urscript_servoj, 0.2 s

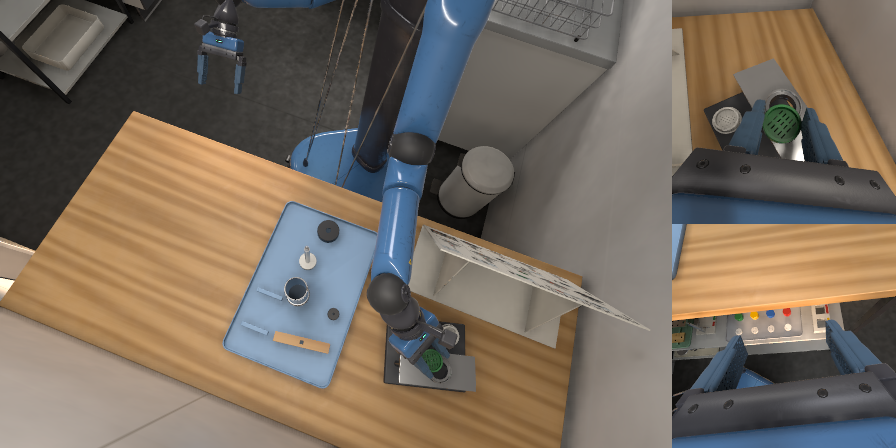R joints 21 -24 125 37 -75 124, 403 -199 963, 58 40 -71, 56 -83 -1, 94. L joints 37 24 75 -43 -72 -119, 463 689 997, -6 76 -64, 100 8 0, 45. Torso joints 778. Base. Camera 629 494 1761, -25 -21 -95, -76 65 6
servoj([0.3609, -0.4181, 2.1854, 0.6435, -1.3071, 2.1687]) # right
rq_move(0) # right
servoj([0.6528, 0.4172, 1.3161, -0.7433, -1.2627, -2.0834]) # left
rq_move(134) # left
set_torso([0.778])
set_base([0.000, 0.000, 0.0000])

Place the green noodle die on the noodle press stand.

servoj([0.3601, -0.4182, 2.1856, 0.6429, -1.3067, 2.1693]) # right
servoj([0.6571, 0.4235, 1.3038, -0.7441, -1.2579, -2.0794]) # left
rq_move(161) # left
set_base([0.000, 0.000, -0.0001])
